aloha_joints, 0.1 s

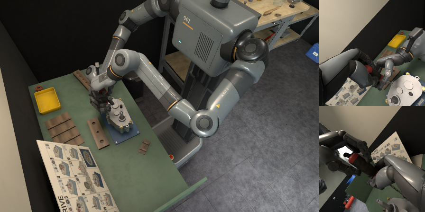R joints 17 51 -51 84 -9 47 139, 505 -89 1084, -31 95 -1, 95 31 0, 4, tips 17 37 124, 24 57 125, 6 57 125, -14 57 121. L joints 57 25 -65 110 30 -83 63, 513 -114 1138, 0 0 -100, -91 41 0, 25, tips 17 -25 123, 25 -66 125, 6 -67 124, -13 -40 66. Torso joints 843. Base. Camera 698 392 1807, -42 -39 -82, -77 62 10
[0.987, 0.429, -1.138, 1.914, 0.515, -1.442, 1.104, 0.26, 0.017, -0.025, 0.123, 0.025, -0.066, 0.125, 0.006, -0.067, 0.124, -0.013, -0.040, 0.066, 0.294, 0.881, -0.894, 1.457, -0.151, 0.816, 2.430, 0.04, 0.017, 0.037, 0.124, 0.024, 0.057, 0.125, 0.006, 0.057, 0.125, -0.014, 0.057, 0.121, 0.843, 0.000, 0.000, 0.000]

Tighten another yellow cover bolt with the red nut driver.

[0.993, 0.486, -1.115, 1.923, 0.643, -1.304, 0.869, 0.14, 0.017, -0.036, 0.121, 0.025, -0.061, 0.123, 0.006, -0.063, 0.123, -0.013, -0.040, 0.064, 0.297, 0.880, -0.895, 1.457, -0.152, 0.813, 2.431, 0.03, 0.017, 0.037, 0.124, 0.024, 0.057, 0.124, 0.006, 0.057, 0.125, -0.014, 0.058, 0.121, 0.843, 0.000, 0.000, 0.000]
